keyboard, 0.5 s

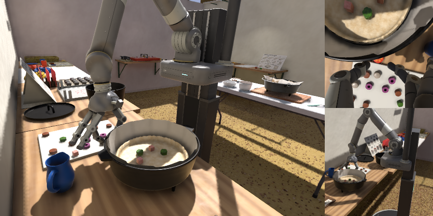R -190 359 627, 10 99 -10, -68 -1 -74, 47, tips 0 -36 176, 30 125 157, 0 34 179, -30 124 157. Base. Camera 439, 2 35 94, 100 -5 0

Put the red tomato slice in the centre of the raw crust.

> d5 f22 s2
